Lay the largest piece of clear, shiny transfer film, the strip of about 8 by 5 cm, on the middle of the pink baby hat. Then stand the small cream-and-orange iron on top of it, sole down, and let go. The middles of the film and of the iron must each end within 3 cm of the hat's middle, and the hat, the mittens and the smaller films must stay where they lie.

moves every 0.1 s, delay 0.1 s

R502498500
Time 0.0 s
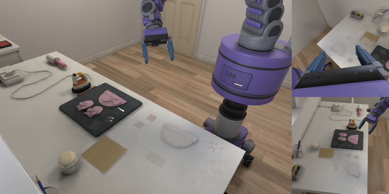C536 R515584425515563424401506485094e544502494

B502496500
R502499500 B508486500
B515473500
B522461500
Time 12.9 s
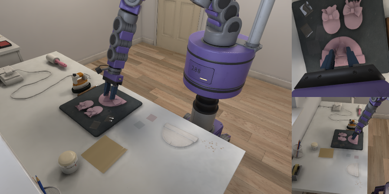C536 R454648450476593472424500565038e489533479

R502498500499500500540
R502498500499500500540
R501499500500500501540
R501499500500500501540
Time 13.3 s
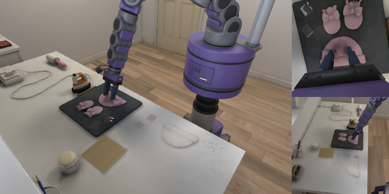C536 R454648450476593472424500565052e489533480

R501498500500500500537
R501498500
hold
hold
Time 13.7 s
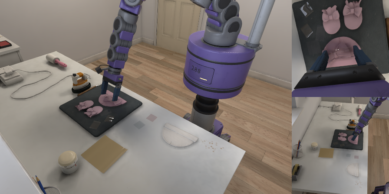C536 R454648450476593472424500565088e489533480

hold
hold
R501491500
R501483501500500500474
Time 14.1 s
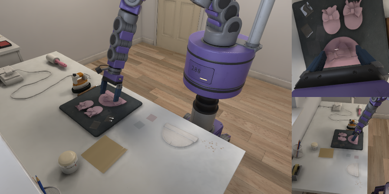C536 R454647450476593472424500565094e489532480

R497474504
R493467509500499500500
R487461515499499501500
R481459520498499502500
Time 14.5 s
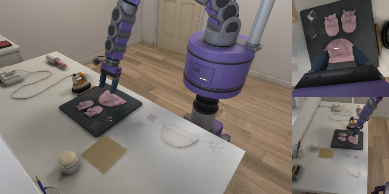C536 R451633454475592471424500565068e490520481

R477464524498498501500
R473472529499498501500
R469482533499498501500
R466490535498498501500
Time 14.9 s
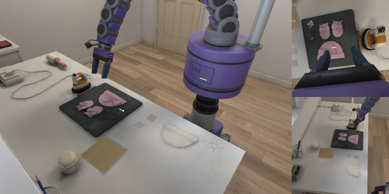C536 R438621466474591468422500563068e488513489

R465496536498499502500
R466497536498499502500
R468497533
R470499530499499502500
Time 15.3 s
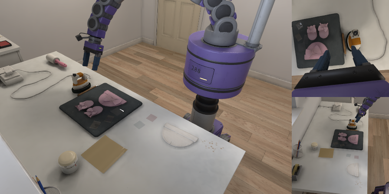C536 R423621482474590465421501561068e482521503

R476502521499499502500
R483508513
R489509504
R495509499
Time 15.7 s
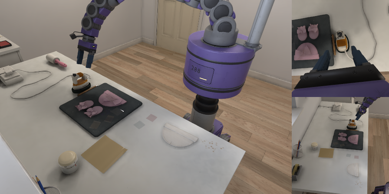C536 R414624488474590464420501560068e478529508

R499504498
R500499499500500501500
hold
hold
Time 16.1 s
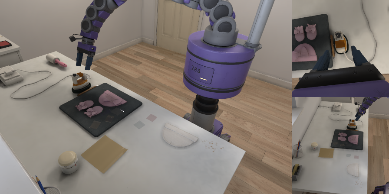C536 R413625488473589464420500560068e478530508

R499503496500501501500
R497509492500502500500
R495515489500503500500
R493519488500503500500
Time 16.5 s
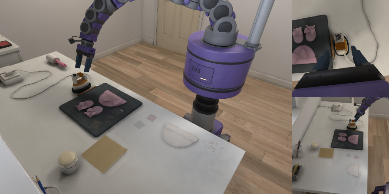C536 R411630484472589465422500562068e476534506

R494522488
R494522490
R495515494
R498510496
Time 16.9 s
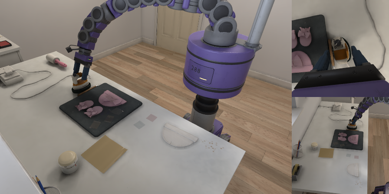C536 R408640480472589465423500563068e474545503

R500504498
hold
R501497500
R501497500500500501460
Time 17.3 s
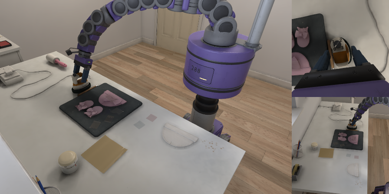C536 R408641480472589465423500563068e473546502

R501498500500500501460
R501498500500500500460
R502499499500500500460
R502498499500500500460
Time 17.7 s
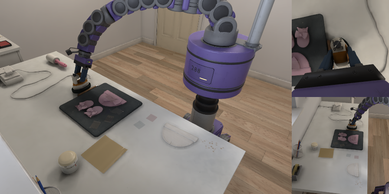C536 R408641480471589465423500563038e473546502

R502498500500500500462
hold
hold
R501491500
R501482500
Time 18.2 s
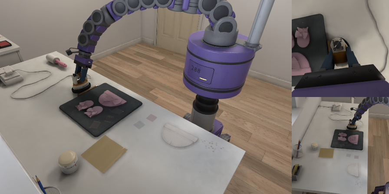C536 R408640480471589465423500563037e474545502

R503473499
R508470497
R515475492
R522482486
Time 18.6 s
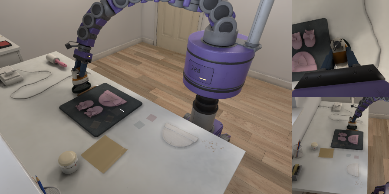C536 R411629478471589465423500563037e476534500

R533491479499500500500
R539494475
R545497473
R546497472
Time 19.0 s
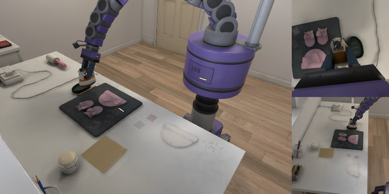C536 R427628468471589465423500564037e483523493

R545497473500500500500
R544497473
R541497475
R536498478
